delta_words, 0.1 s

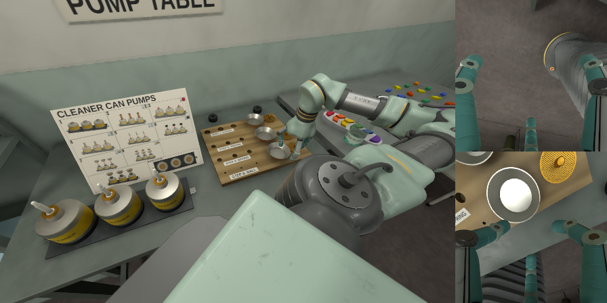R 247 471 438, -1 100 1, 76 1 -65, 69, tips 0 -43 146, 37 21 146, -37 21 147. L -459 379 -195, 0 100 0, 35 0 94, 142, tips 0 82 147, 71 -41 147, -71 -41 147. Base. Head -50 48. Camera 567, 0 74 67, 100 0 0

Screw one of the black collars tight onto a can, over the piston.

R right 69 down 17 away 12 ccw 13 tipright 1 open 1t500500500i500500500m500500500 L right 0 B500500500
